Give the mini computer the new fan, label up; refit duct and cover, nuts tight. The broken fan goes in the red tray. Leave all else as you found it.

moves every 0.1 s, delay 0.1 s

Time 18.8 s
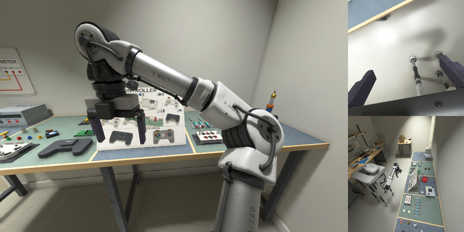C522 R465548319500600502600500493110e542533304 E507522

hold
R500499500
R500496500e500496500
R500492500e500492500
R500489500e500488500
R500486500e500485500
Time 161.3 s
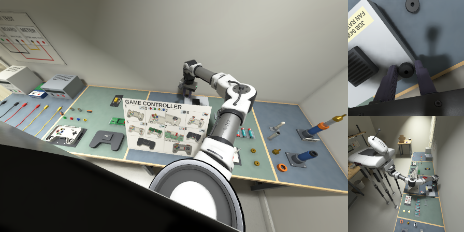C554 R526650404500600500404500530030e559573322 E521554

hold
R500500500500500500500
hold
R500500500500504500500
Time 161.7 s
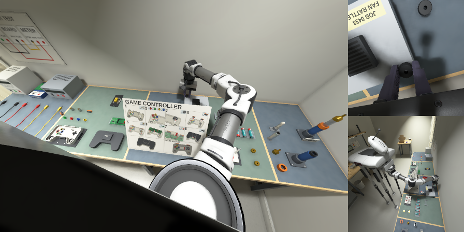C554 R526650404500600500403500524022e558573322 E521554

R500500500500525500500
R500500500500548500500
R500500500500560500500
R500500500500562500500
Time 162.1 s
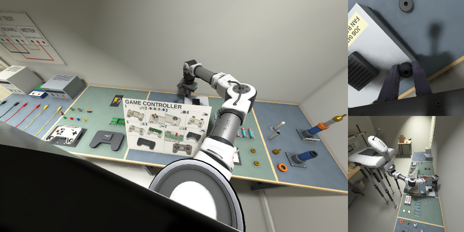C554 R526650404500600500431500572022e558572322 E521554

R500500500500562500500
R501500500500562500500
R501500500500562500500e498493501
R501500499500563500500
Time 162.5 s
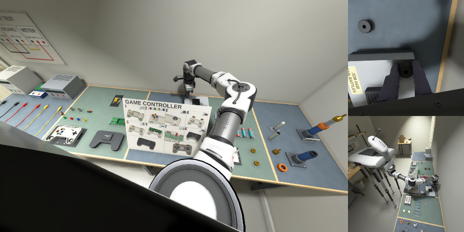C554 R526650404500600500501500600022e558571322 E521554

R500500499499563500500
R499500499499559501500
R499500499500538500500
R500500499500516500500
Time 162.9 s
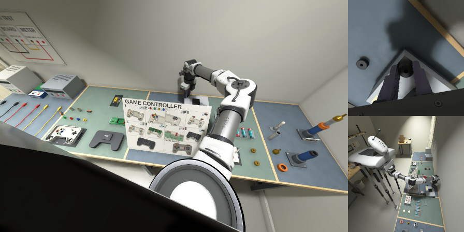C554 R526649404500600500574500567023e557569323 E521554

hold
hold
R499500500500501500513
hold
hold
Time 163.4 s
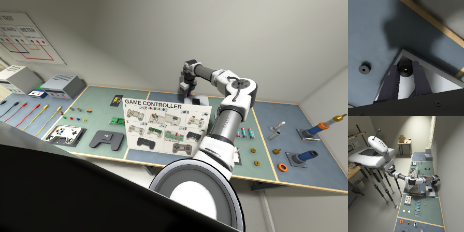C554 R526649404500600500578500562022e557568322 E521554

hold
hold
hold
R500490500500492500500
R497481497500482500500
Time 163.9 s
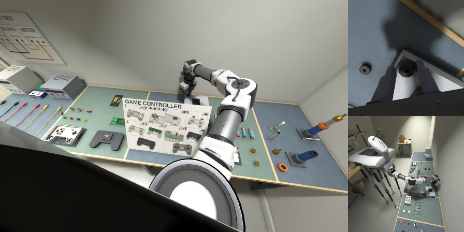C554 R526649404500600500579500562036e557568323 E521554

R487480487500467500500
R476487477500454500500
R469495471500446500500
R468503469500446500500
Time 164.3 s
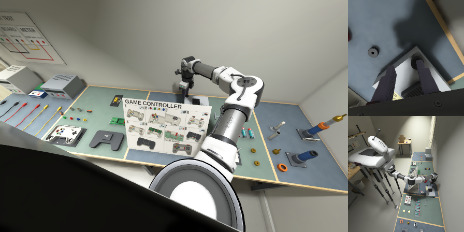C553 R521642399500600500545500589036e560564320 E521554

R473514473500451500500
R479524480499459500500
R487528488499472500500
R493525495500483501500
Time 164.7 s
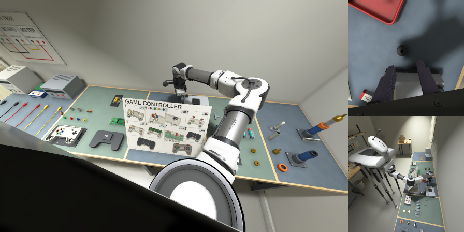C553 R509647389501600500477500597036e562566319 E521554

R498515498500492501500
hold
hold
hold
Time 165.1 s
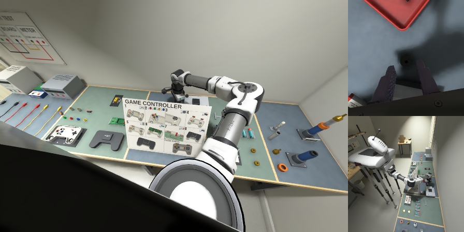C553 R508654387500600500461500592036e562570320 E521554

R500508500
R499517500
R499521501
R500519501
R500512500
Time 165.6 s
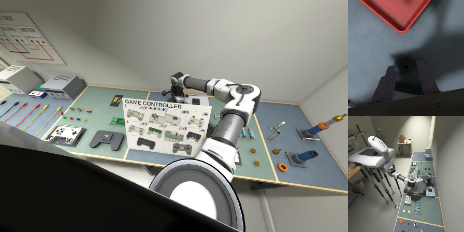C554 R507660387500600500461500592036e561573320 E521554

R500504500
hold
R500500500500500500477
hold
hold
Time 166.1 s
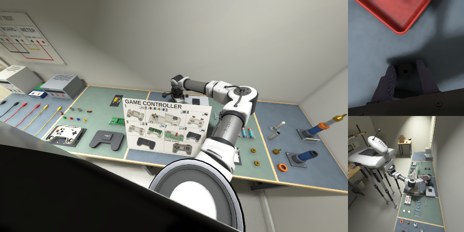C554 R507663387500600500462500592036e560574321 E521554

hold
hold
hold
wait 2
R501489500500497500500
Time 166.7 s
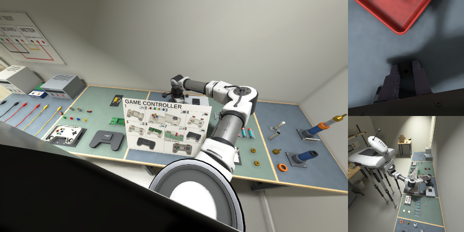C554 R507663387500600500462500592022e560574321 E521554

R502477500500493500500
R509464499500487500500
R517459497500480500500
R528461497500474500500
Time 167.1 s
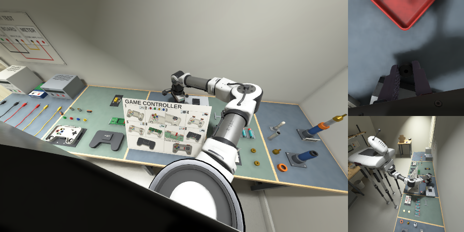C554 R509654387500600500453500588022e562570319 E521554

R539469496500470499500
R547480495500467500500
R550488495500466500500
R552494494500467500500
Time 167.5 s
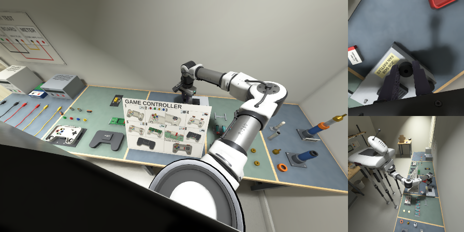C553 R526640385500600500417499556022e574563308 E521554

R552497494500468499500
R551499495500469499500
R548500495500471500500
R540500496500476500500
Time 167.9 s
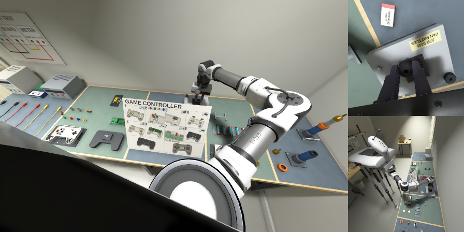C553 R545639383500600500402500519022e579564301 E521554

R529499496500482499500
R515499498500490499500
hold
hold
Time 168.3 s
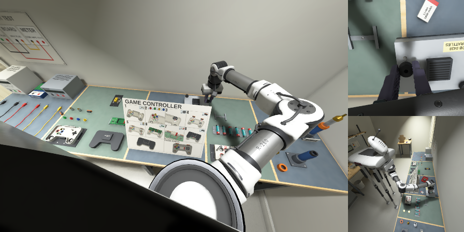C553 R558639381500600500400500493022e583565296 E521554

hold
R500510500500499500500
R500518500500497500500
R500521500500497500500
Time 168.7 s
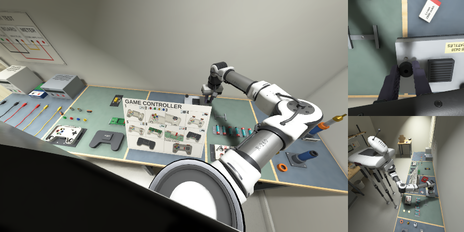C553 R558641381500600500400500491022e583566296 E521554

R500516501500498500500
R500513500500498500500
R500510500
R500509500500499500500
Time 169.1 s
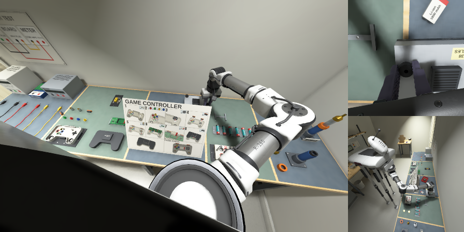C553 R558647382500600500401500488022e583569297 E521554

hold
hold
hold
R500502501500525500500
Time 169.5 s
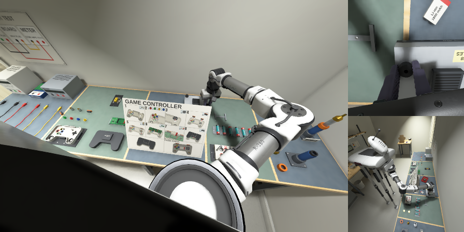C553 R558648381500600500401500487022e583570297 E521554

R500502501500549500500
R500502500500561501500
R500502500500562501500
R500502500500563500500
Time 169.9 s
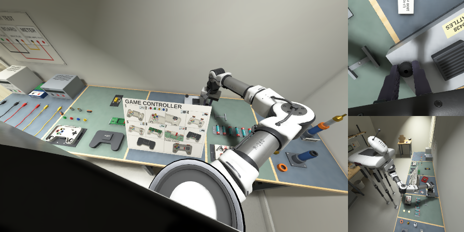C553 R558648381500600500414500551022e583569297 E521554

R500502500500563500500
R500502500500563500500
R500502500500562500500e498492502
R500502500500562501500
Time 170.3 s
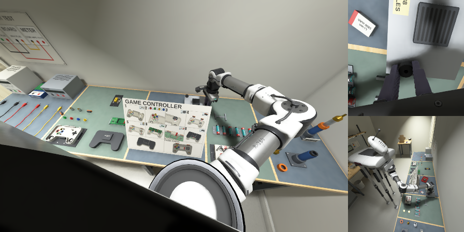C553 R558648381500600500496500600022e582566298 E521554

R500502500500563501500
R500502500500563500500
R500502500500563500500
R500502499500563500500
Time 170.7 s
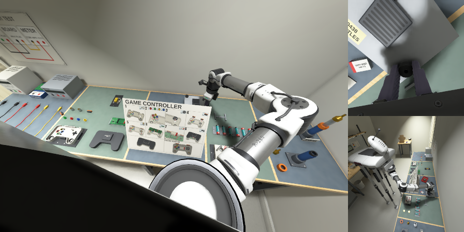C553 R558649382500600500567500574022e582564298 E521554

R500502499499563500500
R500502499499562500500
R500502499500562500500
R500502499500563500500
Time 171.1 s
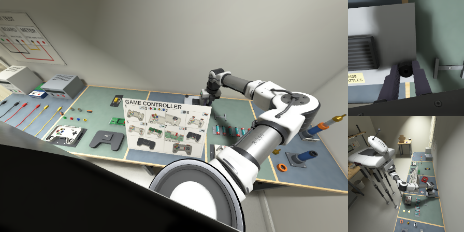C553 R558649382500600500600500496022e581562299 E521554

R499502499499563501500
R499502499499563501500
R499502499500562500500
R499502499500562500500
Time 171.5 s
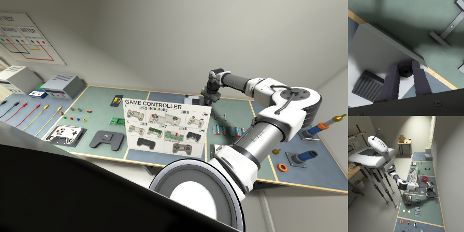C553 R558649382501600500550500414022e579557300 E521554

R499502499499563501500
R499503499499563501500
R499503499500563501500
R499503499500562500500
